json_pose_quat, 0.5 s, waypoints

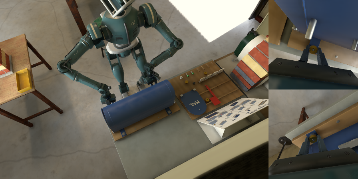R 451 -318 795, 29 0 -96, 27 96 8, 27. L 448 71 794, 39 6 -92, 11 -99 -1, 26. Base. Camera 1047 -270 2023, -47 13 -87, 41 91 -9
{"right": {"position": [0.451, -0.318, 0.795], "rotation": [0.146, 0.142, 0.979, 0.022], "gripper": 0.027}, "left": {"position": [0.448, 0.071, 0.794], "rotation": [0.018, -0.978, -0.051, -0.200], "gripper": 0.026}, "base": [0.000, 0.000, 0.000]}

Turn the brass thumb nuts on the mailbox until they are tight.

{"right": {"position": [0.451, -0.318, 0.796], "rotation": [0.141, 0.288, 0.946, 0.047], "gripper": 0.042}, "left": {"position": [0.449, 0.072, 0.795], "rotation": [0.046, -0.976, 0.092, -0.194], "gripper": 0.042}}
